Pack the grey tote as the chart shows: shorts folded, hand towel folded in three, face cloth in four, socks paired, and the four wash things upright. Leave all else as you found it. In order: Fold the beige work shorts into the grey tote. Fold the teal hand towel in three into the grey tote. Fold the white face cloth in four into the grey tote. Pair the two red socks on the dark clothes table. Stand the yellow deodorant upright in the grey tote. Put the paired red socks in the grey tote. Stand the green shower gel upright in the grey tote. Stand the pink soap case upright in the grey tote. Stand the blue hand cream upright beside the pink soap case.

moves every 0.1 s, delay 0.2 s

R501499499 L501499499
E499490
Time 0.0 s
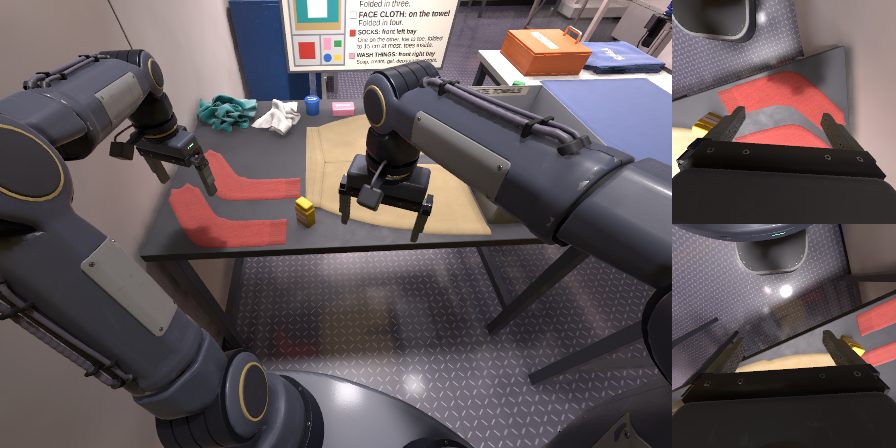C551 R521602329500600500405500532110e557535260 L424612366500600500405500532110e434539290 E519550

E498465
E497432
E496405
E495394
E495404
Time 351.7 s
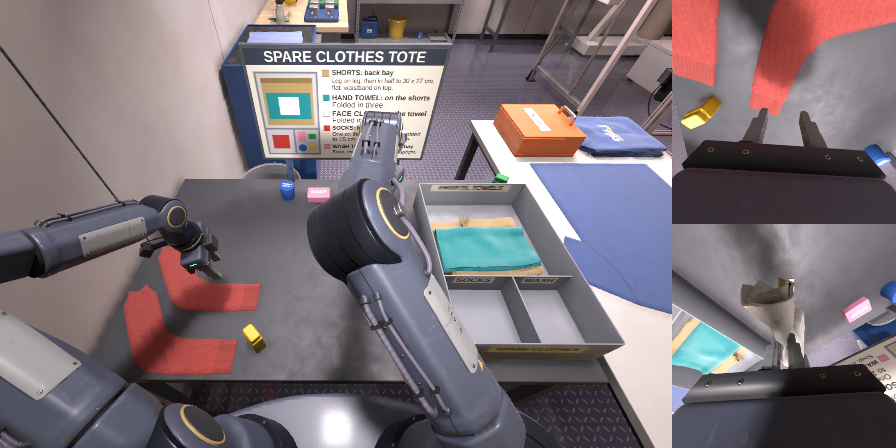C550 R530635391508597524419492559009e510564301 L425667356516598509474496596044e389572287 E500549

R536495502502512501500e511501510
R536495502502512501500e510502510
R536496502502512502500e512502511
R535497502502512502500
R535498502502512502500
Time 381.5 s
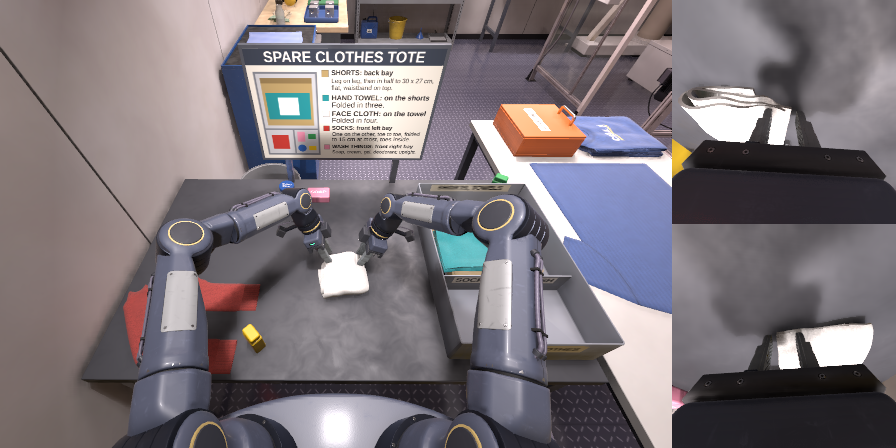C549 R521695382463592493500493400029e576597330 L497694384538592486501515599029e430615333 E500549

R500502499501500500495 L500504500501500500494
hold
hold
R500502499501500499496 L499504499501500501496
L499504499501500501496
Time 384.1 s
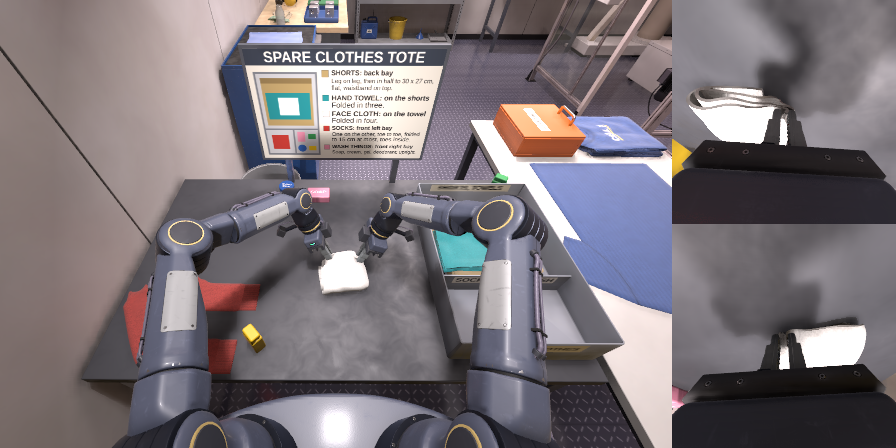C549 R521695383462592493501492400011e576597331 L498694384538592487501514599009e430615333 E500549

L499505500501500501508
hold
hold
hold
L499505499500500500490
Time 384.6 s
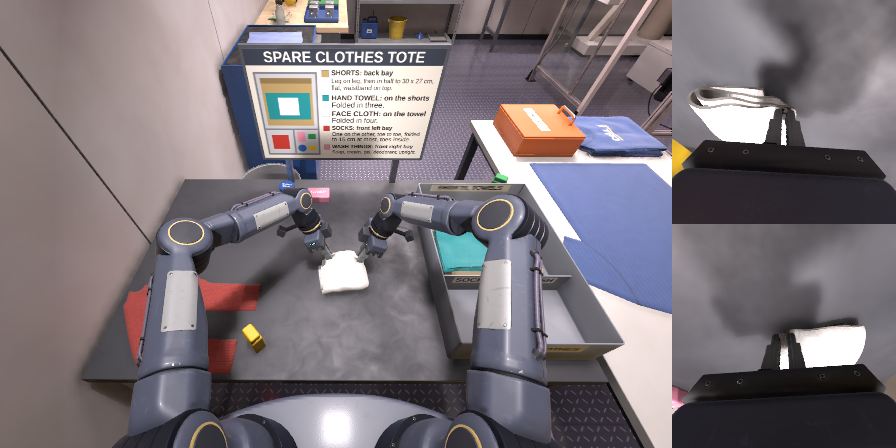C549 R521695383463593493501493400010e575597331 L498694384537592487500514599006e430615333 E500549

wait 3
L499505499
hold
hold
R501497498501501500500 L499500497503500500500
R501491497503501500500 L499494495506500500500
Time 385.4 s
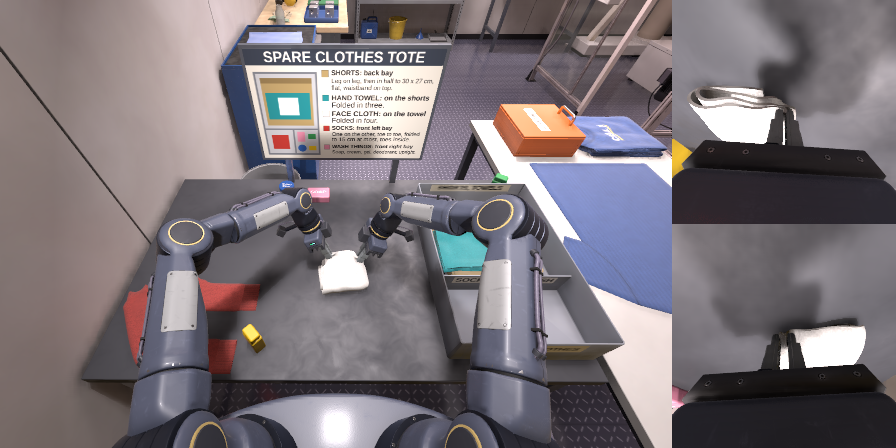C549 R520695383463593493501493400010e575597331 L498694384538592486501515599003e430615333 E500549

R500486496504500500495 L499490493507499501500
R499484495503500500500 L499486493507500501500
R500484495503500500500 L500485494506500500500
R500486496503500500500 L500486495506500499500
R500491497 L500492496
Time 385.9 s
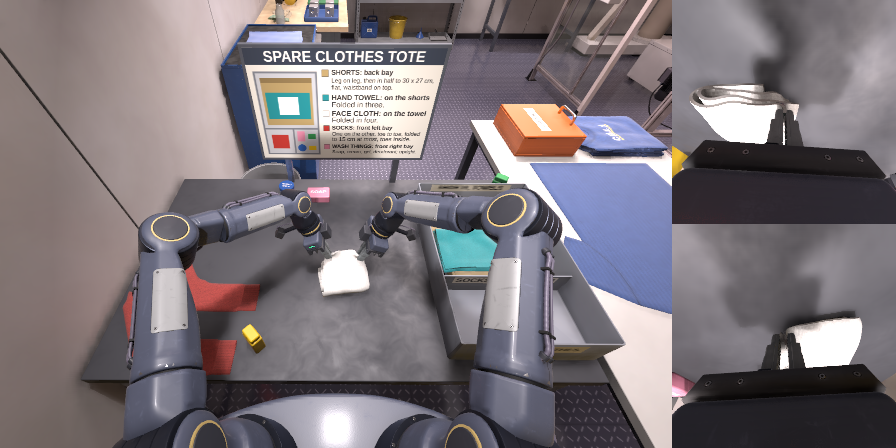C550 R521690381463593497500497400010e577591328 L497690382537593495500505600002e425608331 E500549

L500497498
hold
hold
hold
hold
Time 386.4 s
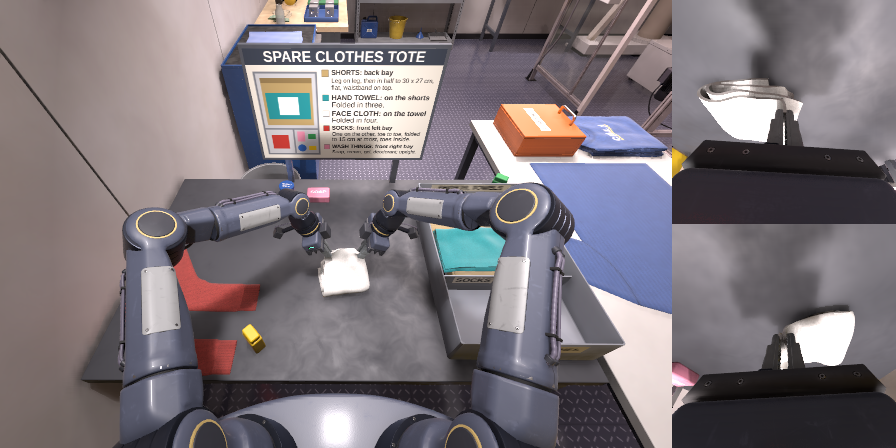C550 R521686380463593500500500400009e578587326 L497687381538593500500500600002e423604329 E500549

R500499504499500500500 L500499503499500501500
R500498509497500500500 L500499508497500500500
R500497511495500500500 L501499510495500500500
R500497511495499500500 L500499509495500500500
R500497511496499500500 L500499508496500500500
R500497509496500500500 L500499508496500500500
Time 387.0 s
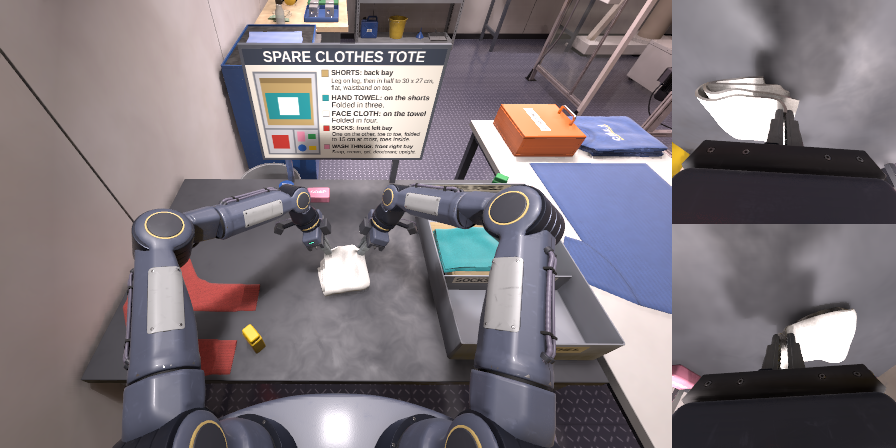C550 R521686383463593496500495400009e576590328 L498687384538593495500505600002e426607331 E500549

R499497505
hold
hold
R501500499
hold
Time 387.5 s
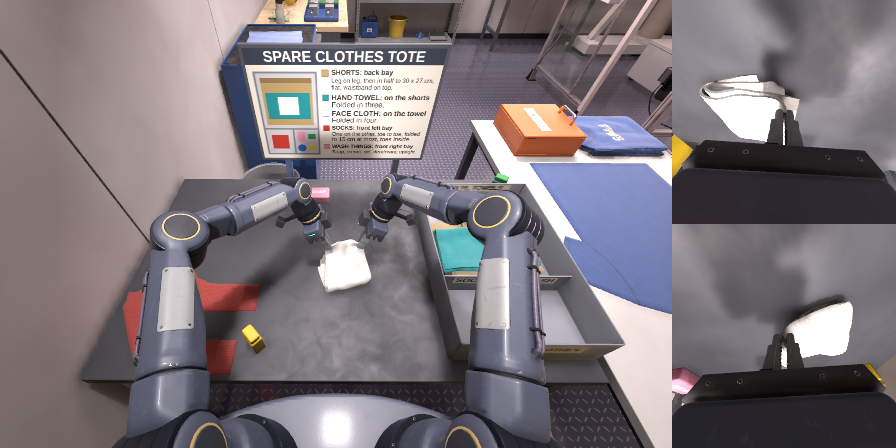C550 R520685388463592490500489401007e573595330 L498686387538592490500511599002e430610332 E500549

hold
L500499501498500500514
L500499502497500500524
L501500503496500500500
L500500503496500500531
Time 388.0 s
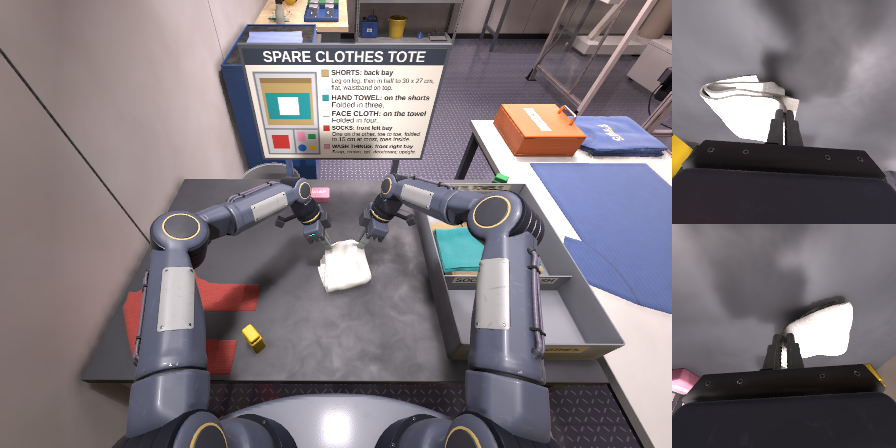C550 R521685388463592490500490401007e573595330 L498686387538592489500511599002e431610333 E500549

L500499503496500500500
L500499503497500500500
L501502502
L501505502
L500508502500500500500
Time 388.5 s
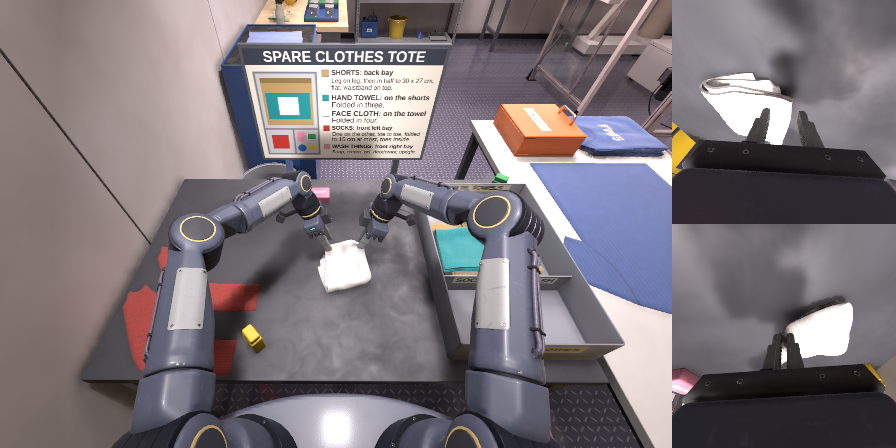C550 R521685388463592490500490401007e573595330 L498686390537591483500519598039e437613334 E500549

L500510502
L500510501
L500509499500500500497
L500508499
L500507499500500500497
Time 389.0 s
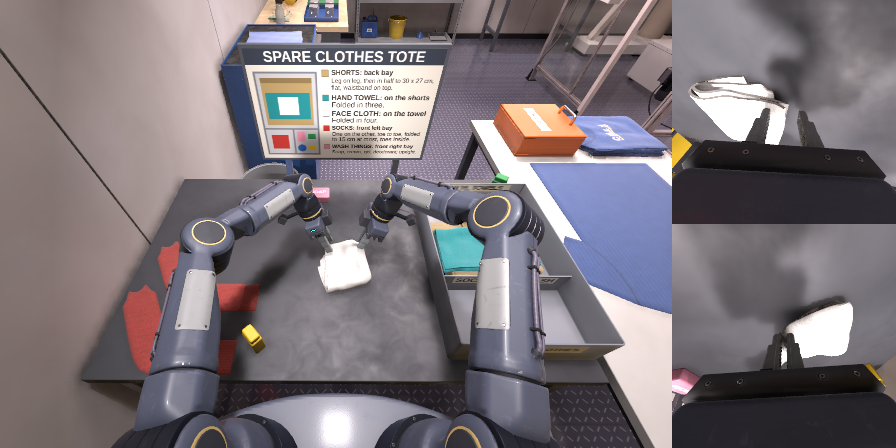C550 R521685388463592490500490401007e573595330 L498691391538591482500519598039e440617335 E500549

hold
L499501499
L499500499
hold
hold
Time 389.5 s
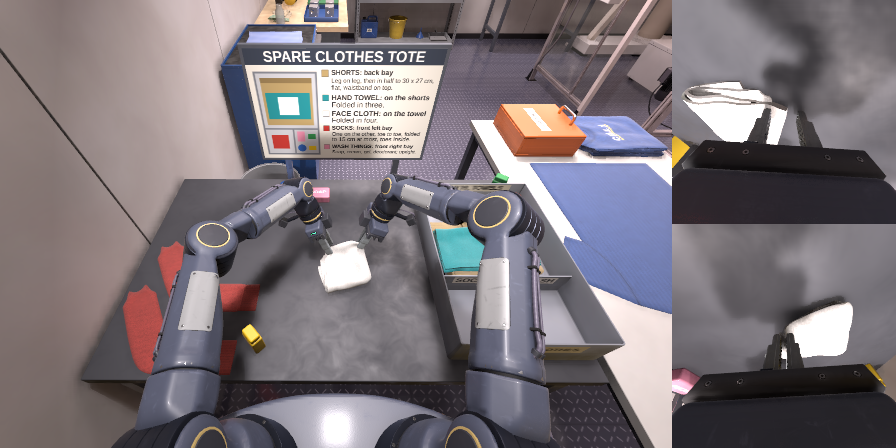C550 R521685388463592490500490401007e573595330 L498694391538591482500520598036e441619335 E500549

hold
L500501499
L500502499501500500497
hold
L499501498
hold
L499501499500500500496
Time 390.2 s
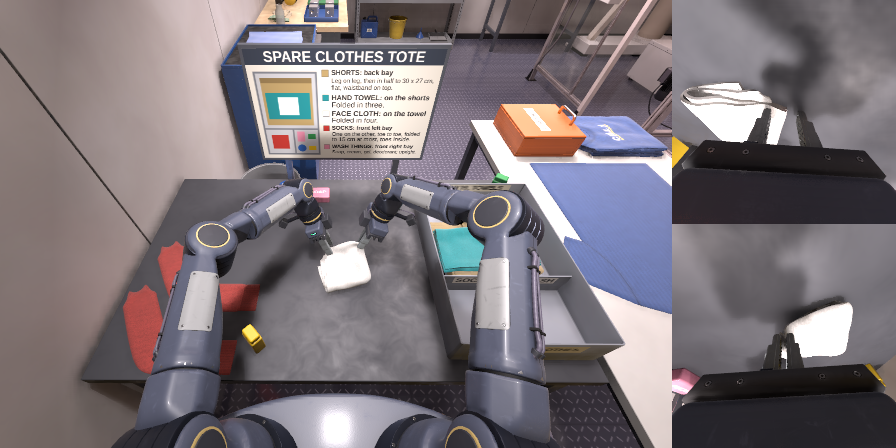C550 R521685388463592490500490401007e573595330 L498695391538591482500519598036e440619335 E500549

L500501498
L500501498500500501495
L499501498
L499502497501500500496
hold
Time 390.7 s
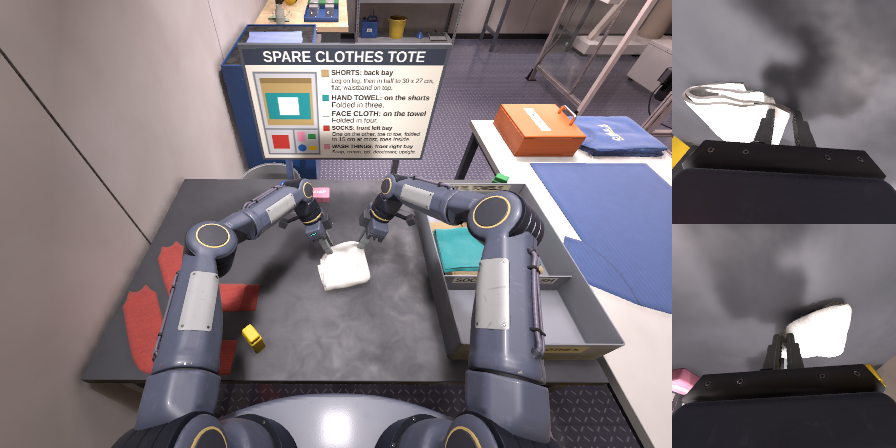C550 R521685388463592490500490401007e573595330 L498695391538591482500520598025e441619335 E500549

L499502497500500500494
hold
L500502497500500501495e498506498
L500502496e497506498
L499502496500500500496e498503499
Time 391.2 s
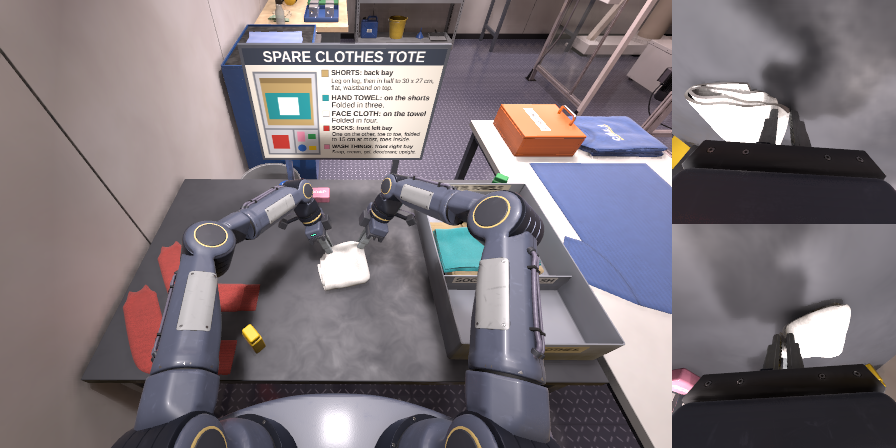C550 R521685388463592490500490401007e573595330 L498695390538591482500520598016e440619335 E500549

hold
L500502497
hold
L500502497500500501497
L500502497500500500505
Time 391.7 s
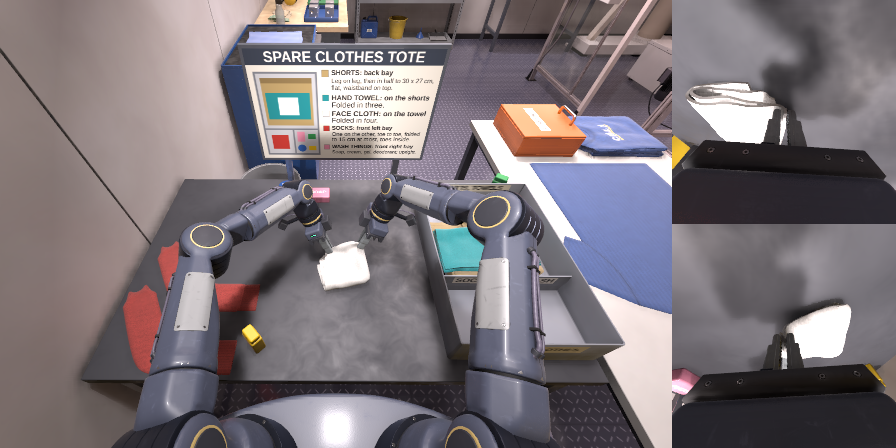C550 R521685388463592490500490401007e573595330 L498695390538591482500519598009e438620334 E500549

hold
hold
L500502498500501501505
hold
hold
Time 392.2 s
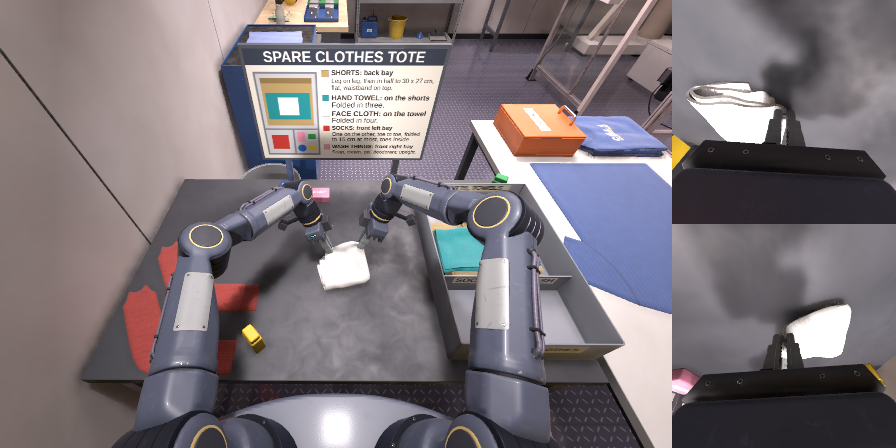C550 R521685388463592490500490401007e573595330 L498695390538591482500519598006e438620334 E500549

hold
L500503498501500500490
hold
L499503498
hold
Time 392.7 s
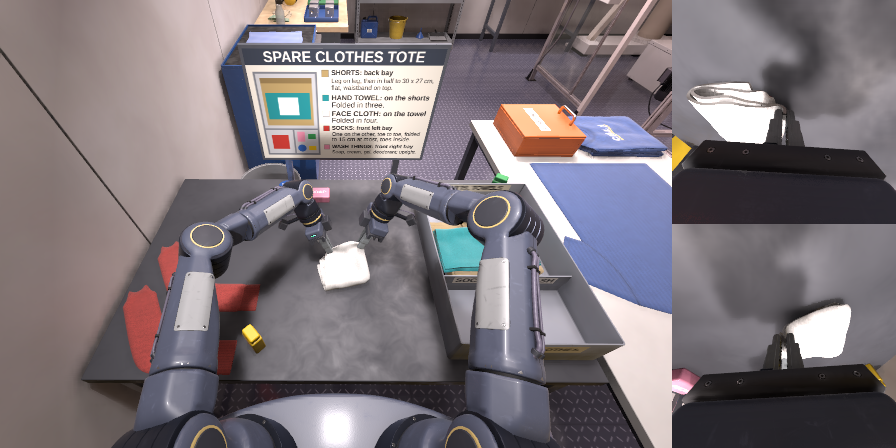C550 R521685388463592490500490401007e573595330 L498694390538591482500519598005e438619334 E500549

hold
R500498498 L499496497502500501500
R500498498501500500500 L499490495504500501500
R500497497502500500500 L499486494506500500500
R500497497502500500500 L500483494506500500500
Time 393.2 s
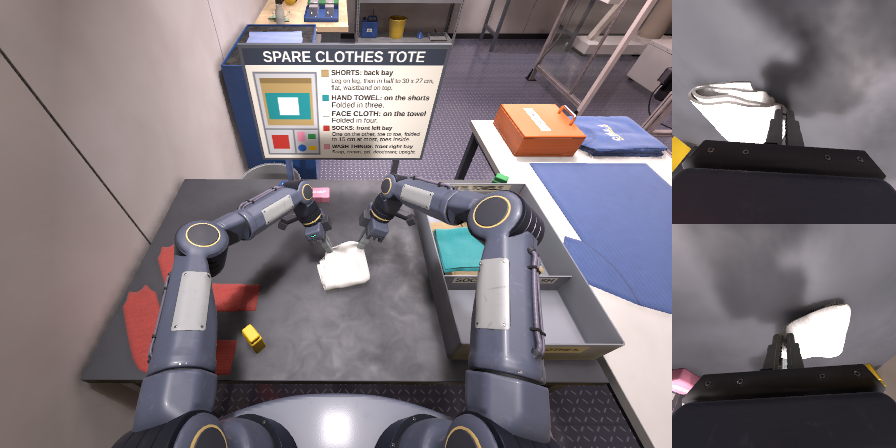C550 R521685387463592490500490401007e573595330 L498693389537591484500517599004e437618334 E500549

R500497497502500500500 L500482495505500500500
L500484496505500500500
R500499498501500500500 L500490497
hold
hold
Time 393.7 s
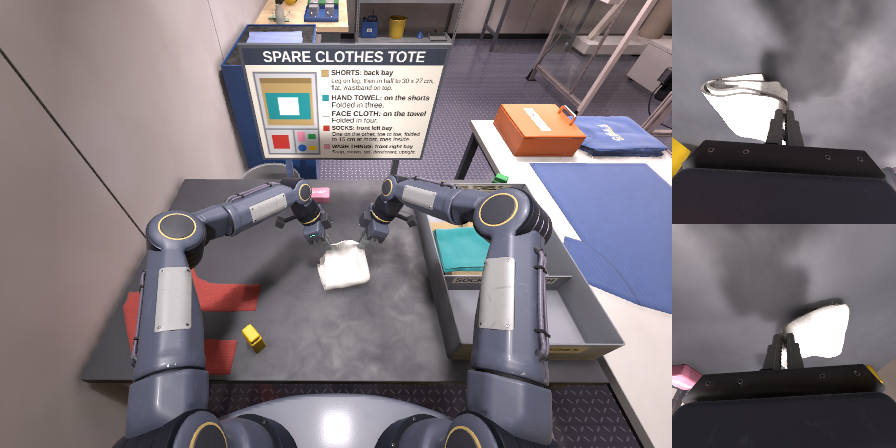C550 R521684387463593493500492400007e574592329 L498685387537593493500507600004e429609332 E500549

R499499499 L500499499
hold
hold
L499499499
R499499499
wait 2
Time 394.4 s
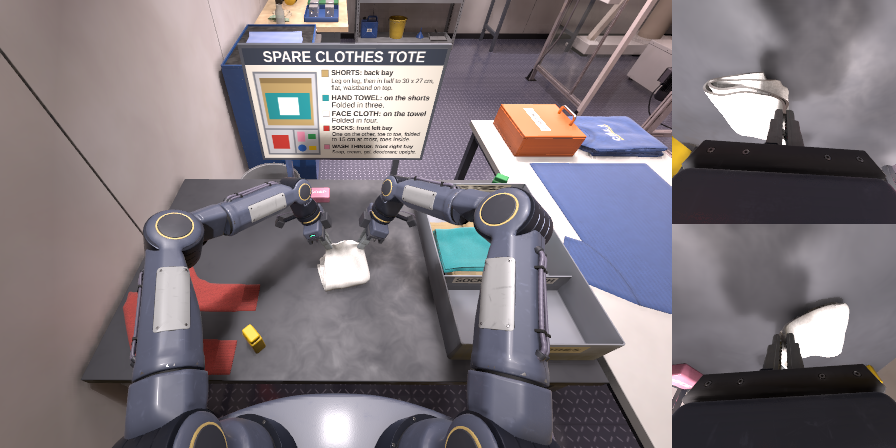C550 R521684387463593493500493400007e574592329 L498685387537593493500507600004e428608332 E500549

hold
R501490493499500500500 L499489493499500500500
R501481487498500500500 L499478487498500500500
R501476485497500500500 L499474485497500500500
R501477486497500500500 L499475486497500500500
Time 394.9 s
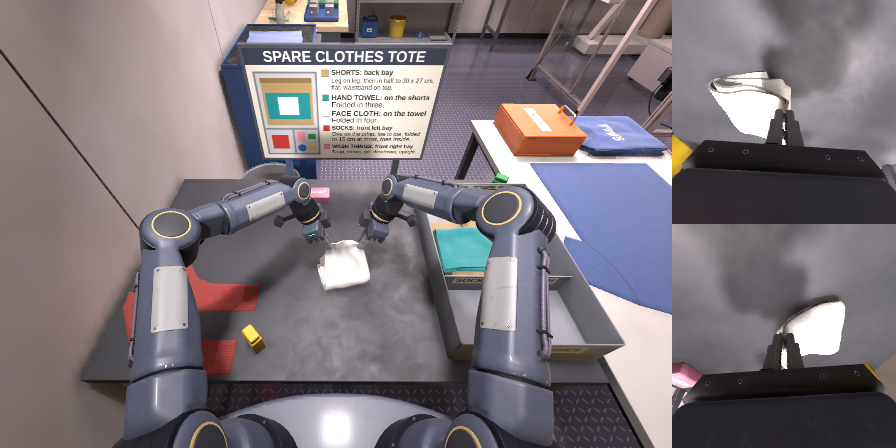C550 R520681385463592492500492400007e575591328 L497682385537592492500508600004e428607331 E500549

R500478488497500500500 L499477489497500500500
R500476489497500500500 L498476489497501500500
R500476490500500500500 L499476489500501499500e493489495
R501476491503500500500 L499475490503500500500e490487493
R501477491504500500500 L499476491504500500500e492483492
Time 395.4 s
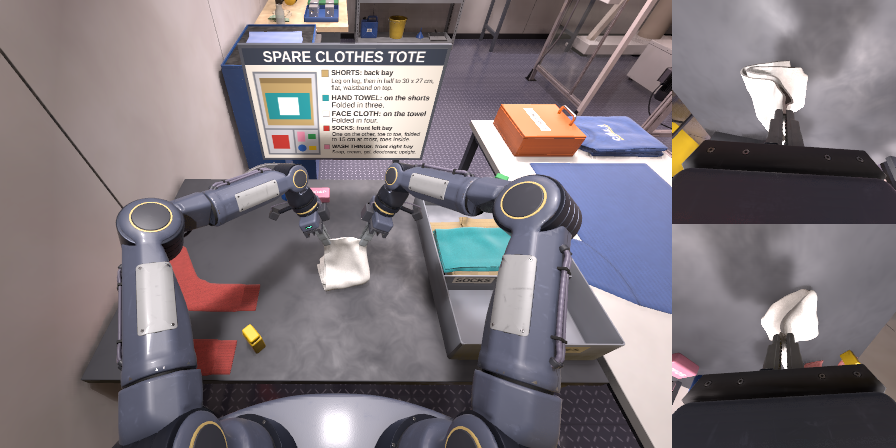C550 R521669379463592488500487401007e577582324 L497669379537592488500513599004e424598329 E500549

R501477492505499500500 L500476492504500500500e493483492
R501476492505499500500 L500477493504500500500
R501476493504500500500 L499477493505500500500
R501477495504500500500 L499476495505500500500
R500476497504500500500 L500476496504500500500
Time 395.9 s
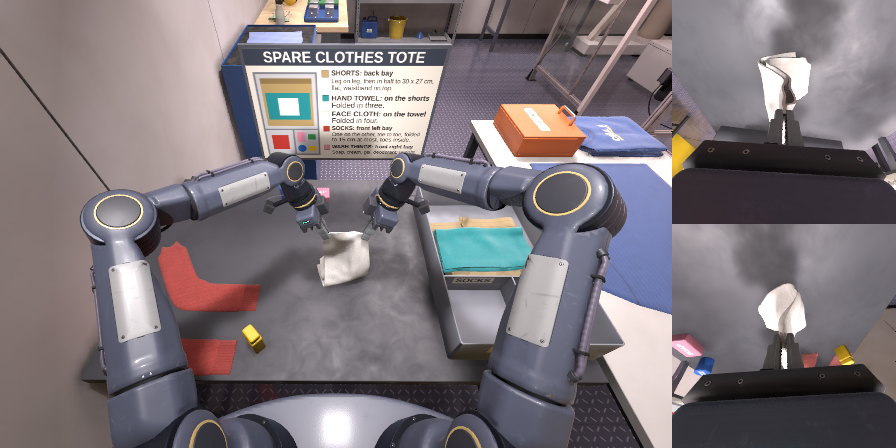C550 R521657375463593495500495400007e580571317 L496657375537593495500505600004e419589324 E500549

R500476498503500500500 L500476498
R500476499 L500477499501501500500
R500476500e502496495 L500476500
R500476500 L500476501
R500476501 L500476501
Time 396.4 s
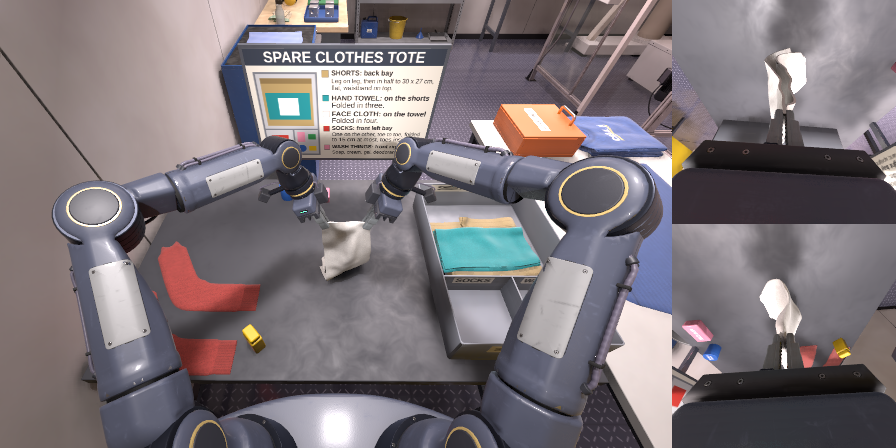C550 R521644374463593500500500400007e581563311 L496644374537593499500500600004e418581320 E500549

R500476502 L500477502
R499476503 L500476503
R499476504 L500476504
R500477505 L500476504
R500478505 L500478505e506499502
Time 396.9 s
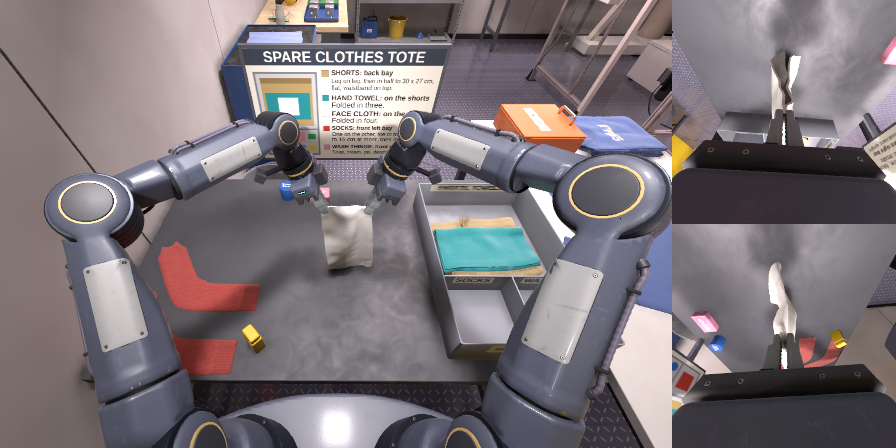C550 R521632376463593500500500400007e580560308 L496632376537593499501500600004e420576319 E500549

R500486503 L500486503
R500495501
L500499499
hold
hold
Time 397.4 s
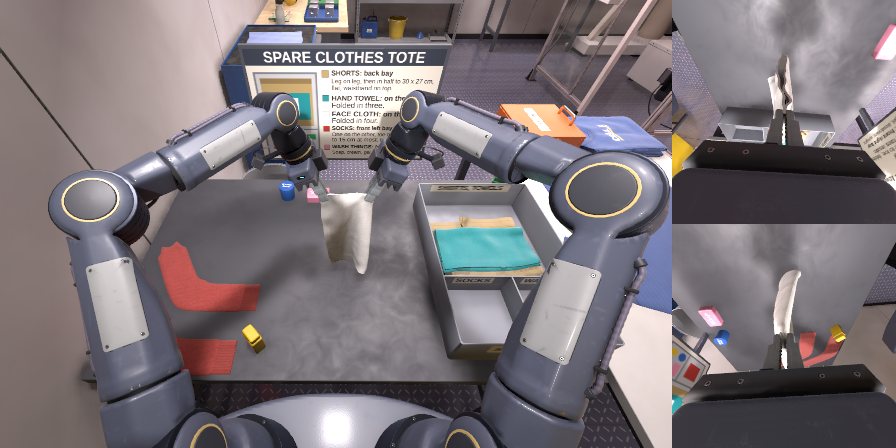C550 R521625378463593500500500400007e579560308 L496625378537593499501500600004e423575319 E500549

hold
hold
hold
hold
hold
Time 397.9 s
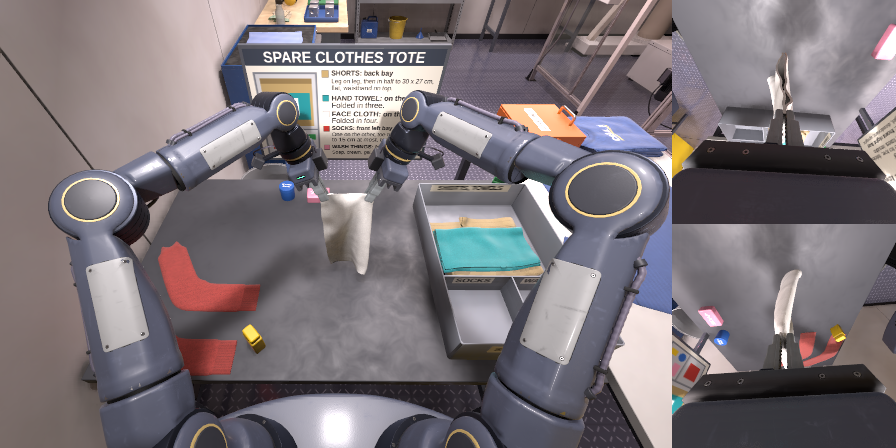C550 R521625378463593500500500400007e579560308 L496625378537593499501500600004e423575319 E500549

R504489497 L504489497
R508479495 L508479495
R510474494 L510474494501500501500
R510475494500500499500 L509475494
R509475494 L508475494500500501500
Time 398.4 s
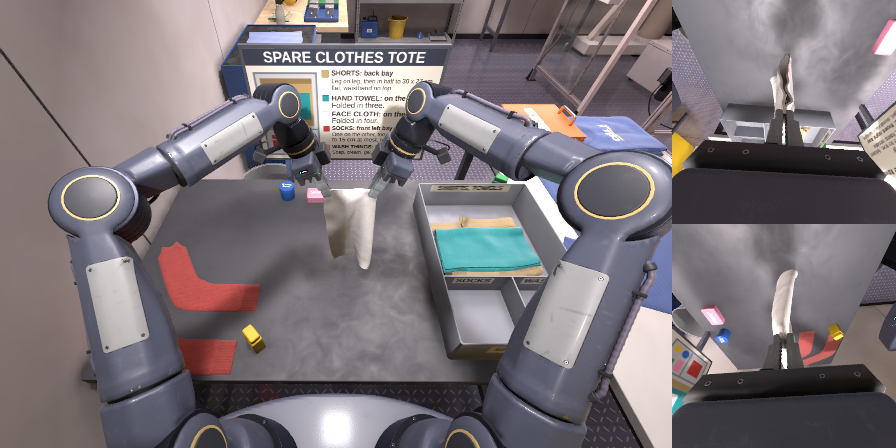C550 R524619377463593500500500400007e579558307 L498619377537593500501500600004e424573319 E500549

R508475494500500499500 L508475494500500501500
R509475494500500499500 L509475494
R509475494 L509475494500500501500
R509475495500500499500 L509475494
R508477495 L508477495500500501500
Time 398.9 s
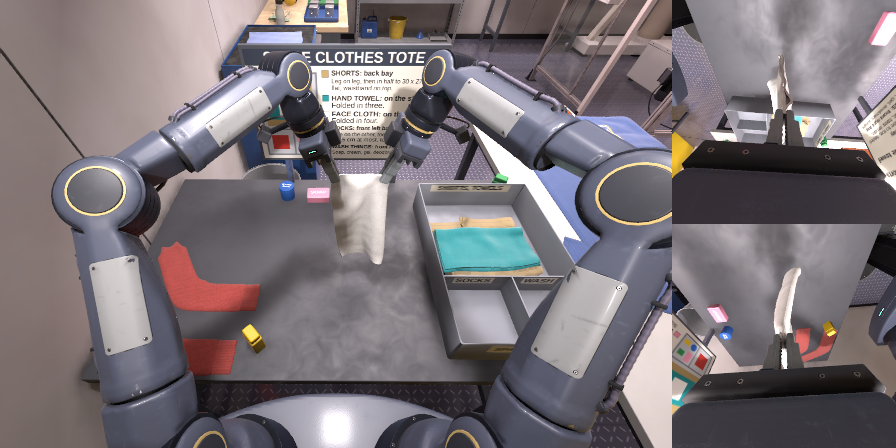C550 R529606374464593500500500400007e580554302 L503606374535594500500500600004e430568317 E500549

R505485496501500499500 L505485496
hold
hold
hold
hold
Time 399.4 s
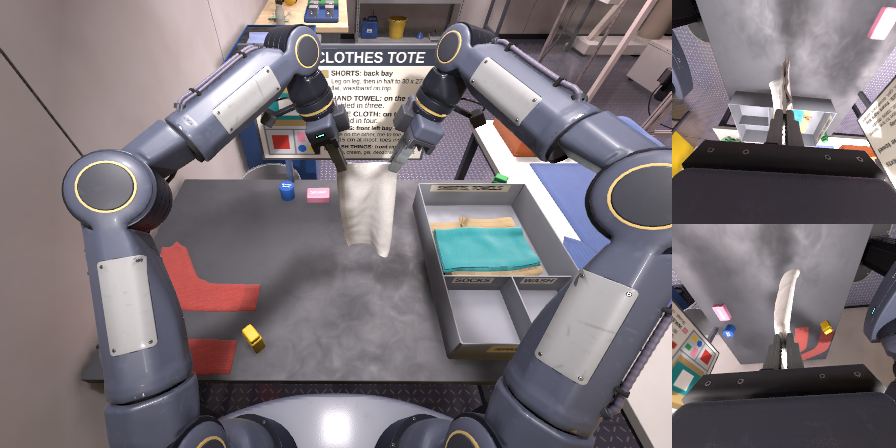C550 R531598373466594500500500400007e579552300 L506598373534594500500500600004e436565317 E500549

hold
B500495500
B501486500
B503475500
B504464501
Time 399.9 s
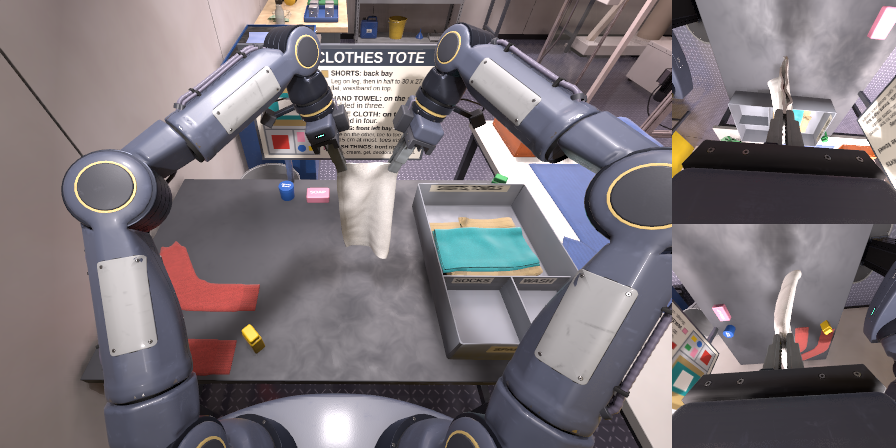C550 R532598373466594500500500400007e580552300 L506598373535594500500500600004e436565317 E500549

B505456501
B505448501
B506441501
B507437501
B507433501
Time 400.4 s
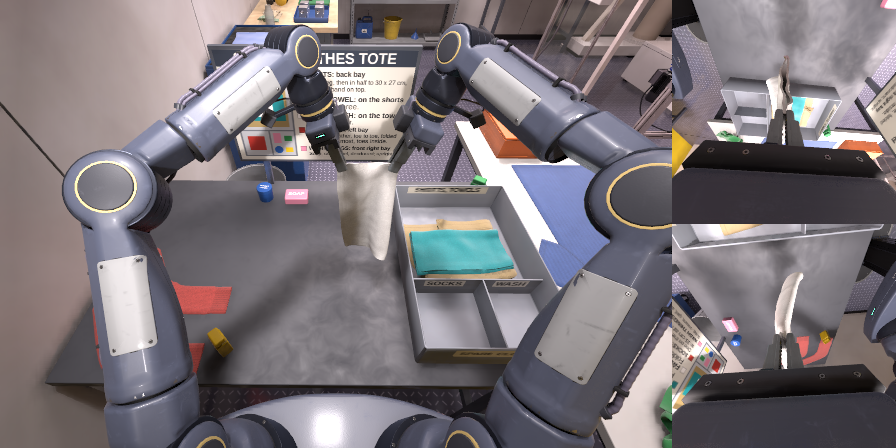C550 R531599373466594500500500400007e577552299 L506598373534594500500500600004e433565316 E500549

B507434501
B507434501
B507437501
B506442501
B505449501
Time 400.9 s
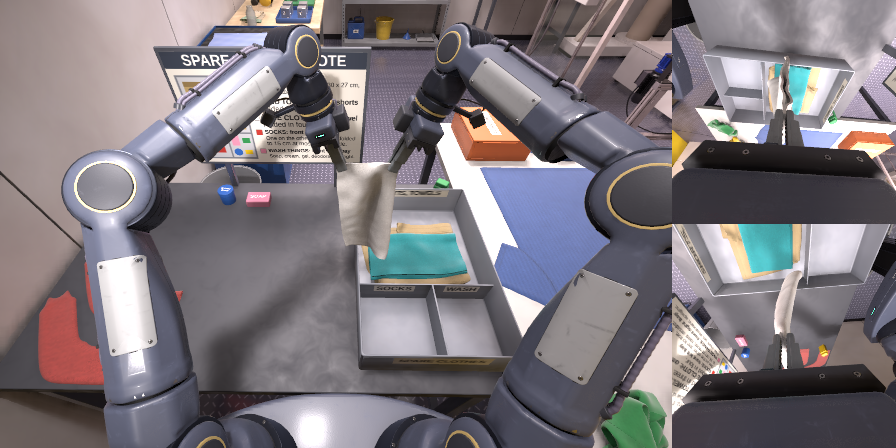C550 R531599373466594500500500400007e576552299 L506598373534594500500500600004e432565316 E500549

B505457501
B504465501
B503475501
B501486500
hold
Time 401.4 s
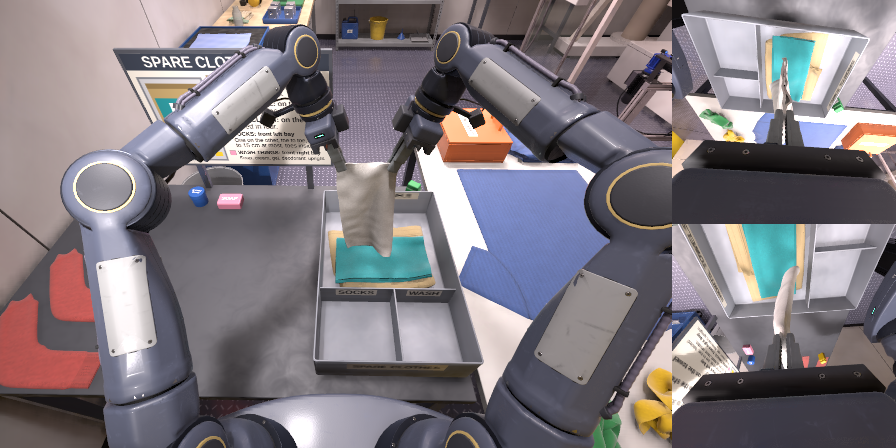C550 R531599373465594500500500400007e577552299 L506598373534594500500500600004e433565316 E500549

hold
hold
hold
hold
hold
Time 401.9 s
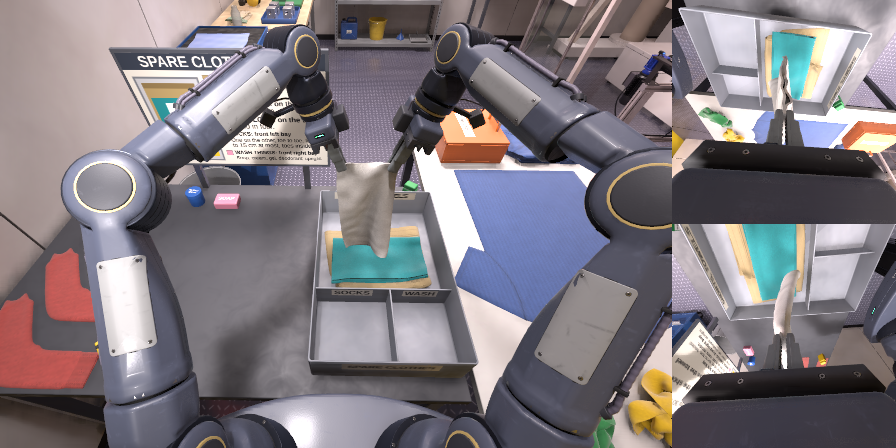C550 R531598373466594500500500400007e580552300 L506598373534594500500500600004e436565316 E500549

hold
hold
R510500493 L509500493
R519501487500500499500 L519501487
R523501485 L522501485500501501500
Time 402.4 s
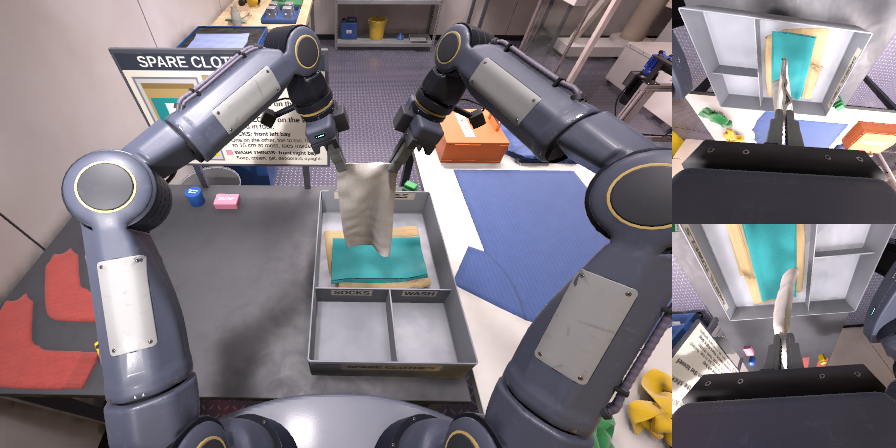C550 R532599372466594500500500400007e580552299 L506598373534594500500500600004e436565316 E500549

R520502487 L520502487
R516503490500500499500 L515504490501500501500
R512504491 L511505492
R508506493500501499500 L508506493
R506508495 L506509495
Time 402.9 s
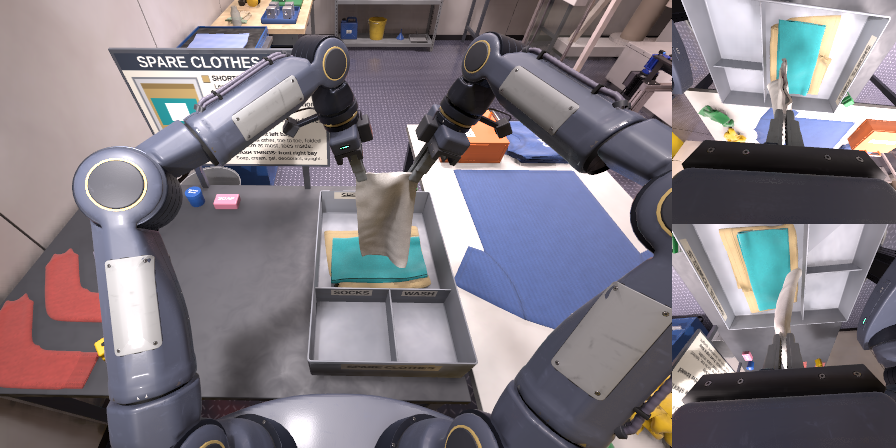C550 R542600367467594500499500400007e584549292 L516600367533595500501500600004e440563316 E500549

R504512495500500499500 L504512496500501501500
R504514496 L503514496
R503516496 L503516496500500501500
R503519497500500499500 L502519497
R502521497 L502521497
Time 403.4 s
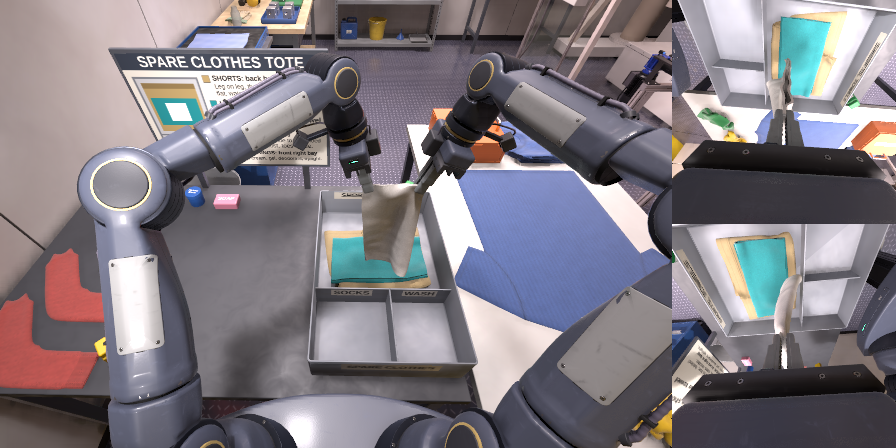C550 R545607364468595500499500400007e586549289 L520607365532595500501500600004e440564317 E500549

R501521498 L501521498500500500500e496509506
R500513498 L500513498
hold
L499499498
R499499499
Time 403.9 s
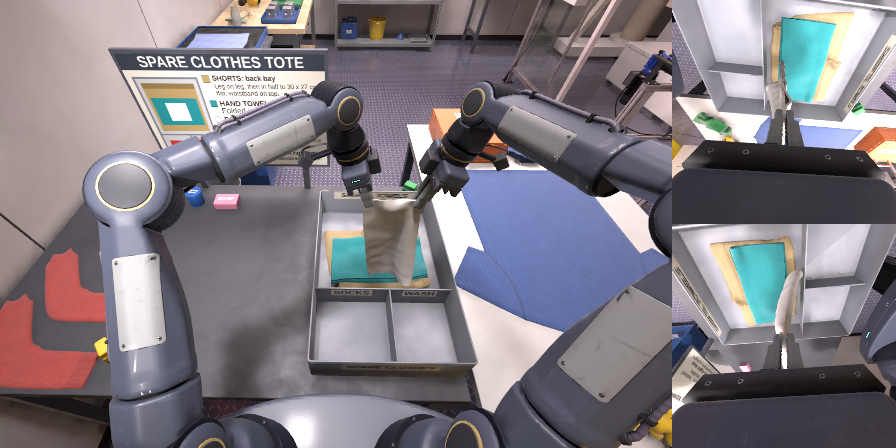C550 R546616364469595500499500400007e588549289 L521616364531595500501500600004e439567319 E500549

hold
hold
R499499499 L499499499
R498499499
hold
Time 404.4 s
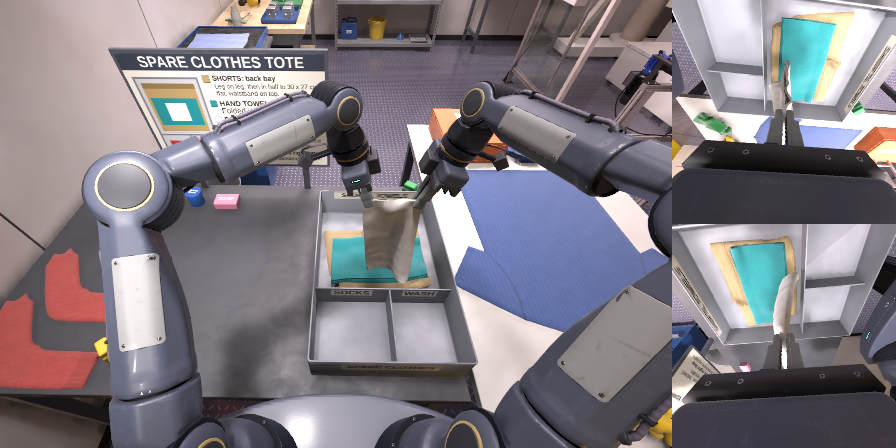C550 R546616364469595500499500400007e588549289 L521616364531595500501500600004e438567319 E500549

L499500499
hold
L499499499
hold
R500502499 L499502499
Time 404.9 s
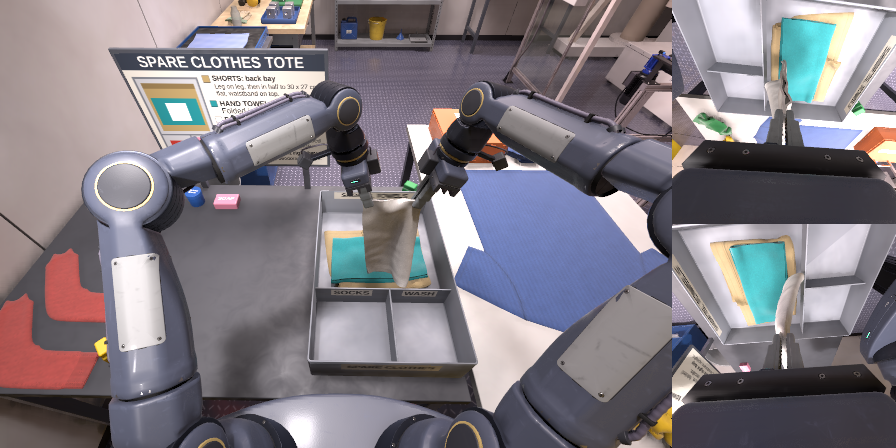C550 R546616364469595500499500400007e588549289 L520616364531595500501500600004e438567319 E500549

R500509499 L499509499
R500514500 L499514500
R500513501 L499513500
R500510502 L499511501
R500508504499500499500 L499508505498500500500
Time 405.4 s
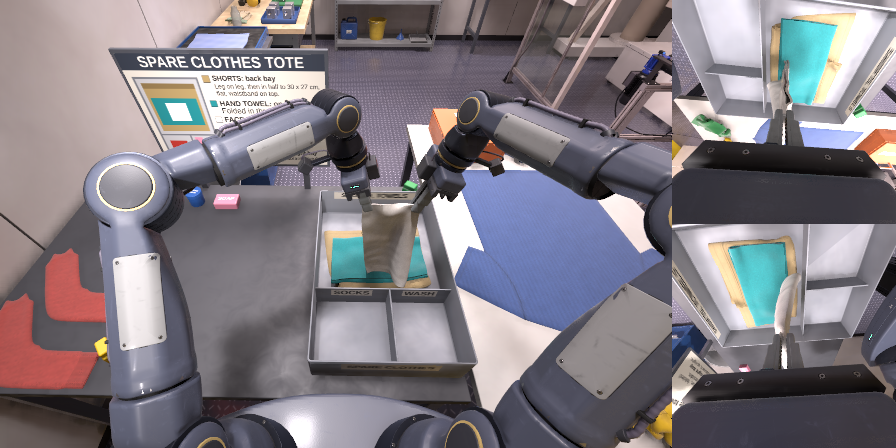C550 R546620364469595500499500400007e588550290 L520620364531595500501500600004e438568319 E500549

R500507507497500499500 L498507508497500500500
R500506510496500500500 L499506510496500500500
R499505511497500500500 L499505510497500500500
R499506509498500500500 L500506509498500500500
R499506508498500500500 L500507508498500500500
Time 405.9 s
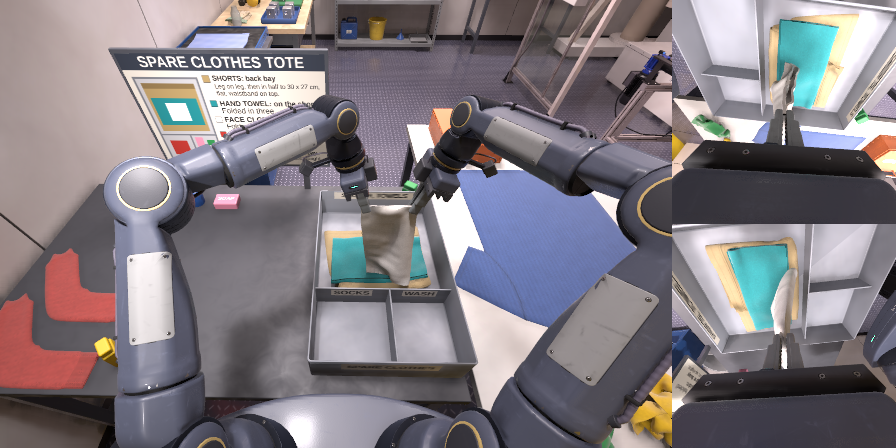C550 R546625368469595496499495400007e588554296 L520625368531595495501505600004e440572322 E500549

R500507508498500500500 L499507507498500500500
R500508508498500500500 L499507508498500500500
R500508508498500500500 L499509508498500500500
R500509508498500500500 L499509508498500500500
R499509508498500499500 L499509508498500501500
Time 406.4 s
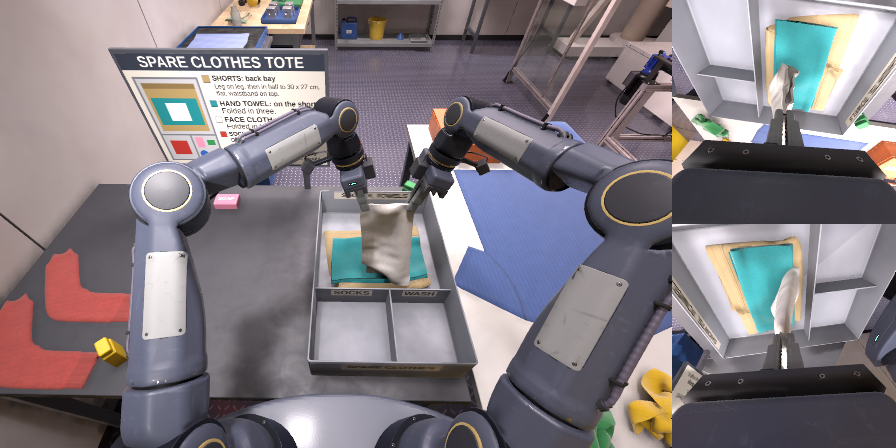C550 R546629373469595492499491400007e586559303 L520629374531595491501509600004e443576325 E500549

R499509508 L500509509
R499510509499499499500 L500510509499500501500
R500511509 L499510509
R500511509499500500500 L499511509499500500500
R500511509 L499511508499500500500
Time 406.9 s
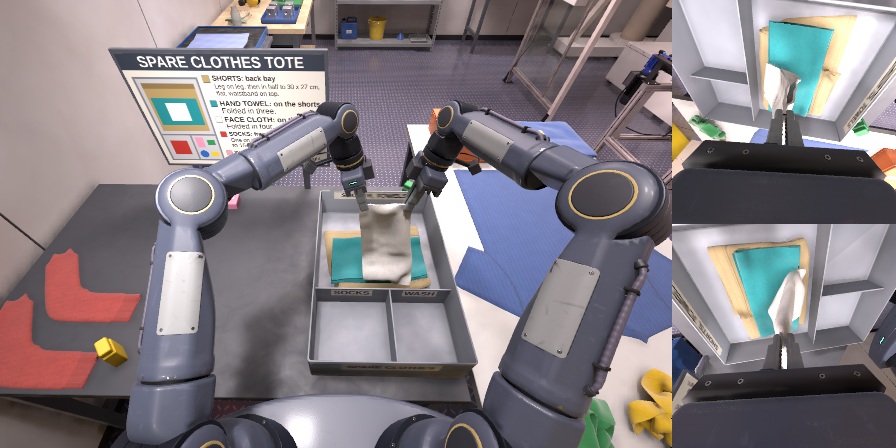C550 R546634379470595489499488401007e584564310 L520634379530595488501512599003e448582328 E500549

R499510508499500499500 L499511508499500501500
R499510508 L499511508
R499511508500500499500 L499511508
R500511508 L499510508
R500510507 L499510507501500501500
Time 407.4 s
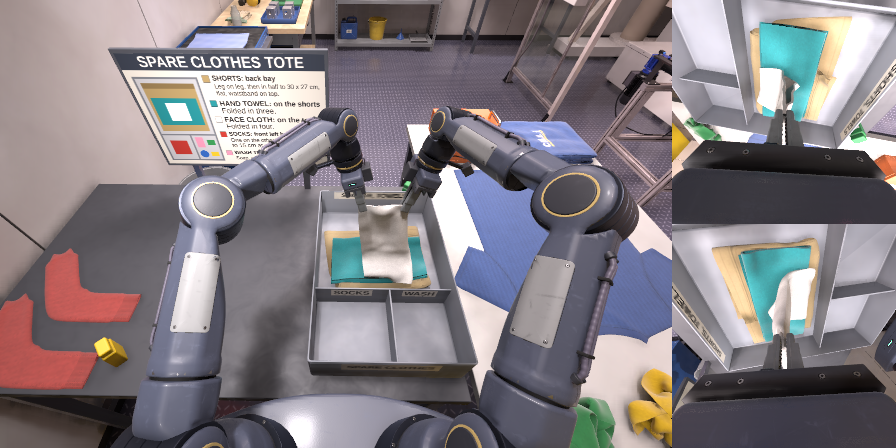C550 R546641384471595487499486401007e582570315 L520641384529595487501514599003e453587330 E500549

R500509507501500499500 L500510507
R500510507 L500510507
R499510507501500499500 L499510507
R499511507 L499510507501500501500
R500510507501500499500 L499510506
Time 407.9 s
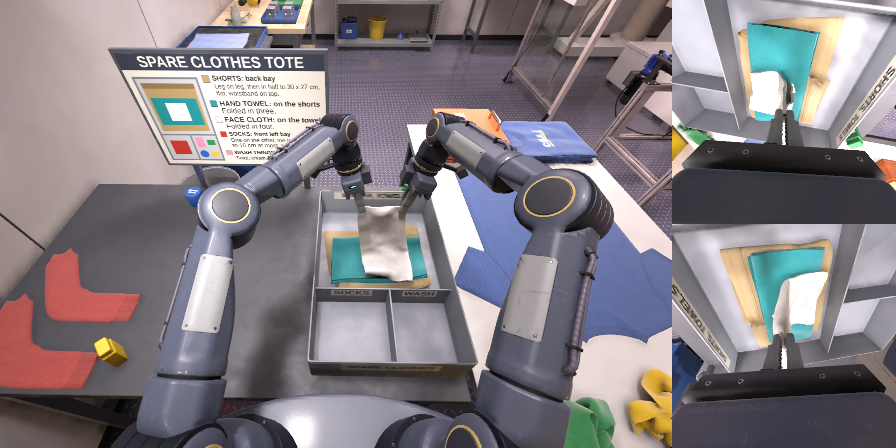C550 R546647388472595488499487401007e580575319 L520647389528595487501513599003e458592332 E500549

R500510507 L499510506502500500500
R499509507502500500500 L499510506
R499509506502500500500 L499509507502500500500
R500508506502500500500 L500508506
R499509506502500500500 L499509506502500500500
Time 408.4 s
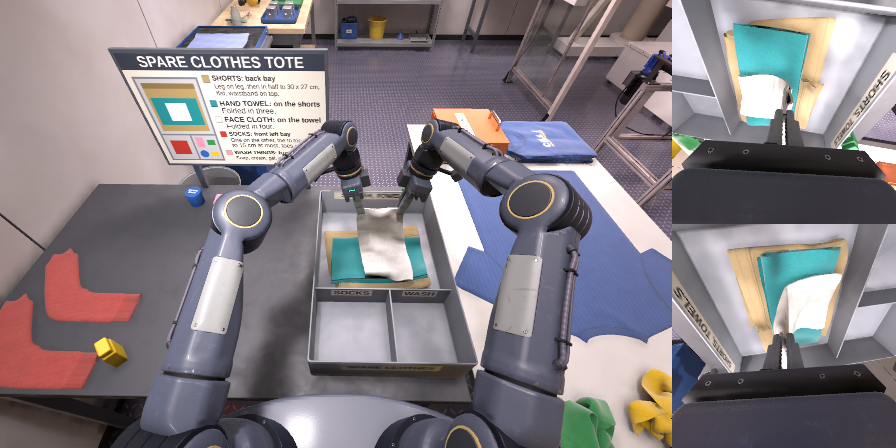C550 R546653393472596490499489401007e578580323 L520653393528596489501511599003e461596333 E500549

R499509506502500500500 L499509505502500500500
R499509506502500500500 L499509505502500500500
R500507504502500500500 L499508503502500500500
R500503501 L499504501
hold
